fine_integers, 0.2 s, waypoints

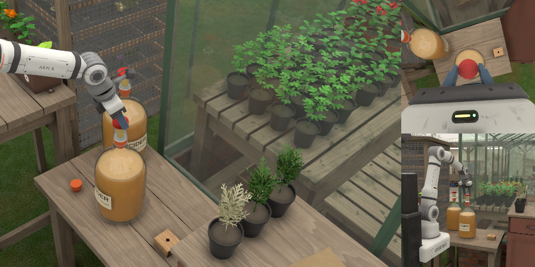R 594 -17 410, 37 -1 -93, -4 -100 -1, 48. Camera 85 -1003 1369, 48 57 -67, 82 -56 11
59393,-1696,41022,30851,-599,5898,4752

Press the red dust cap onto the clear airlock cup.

59398,-1693,40419,30853,-599,5893,3202
